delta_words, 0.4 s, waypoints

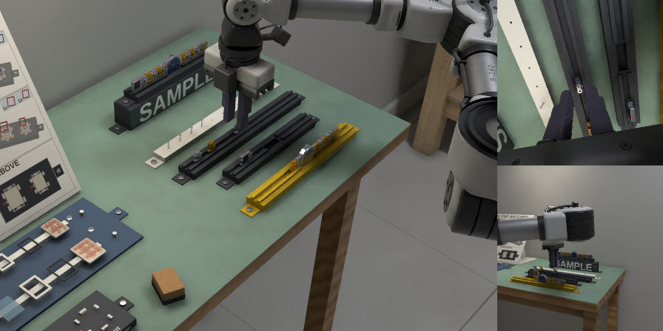R 32 815 1136, 0 100 1, 78 1 -62, 18. Camera 1688, 4 63 78, 100 -7 0

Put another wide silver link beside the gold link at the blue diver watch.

R down 17 tipaway 0
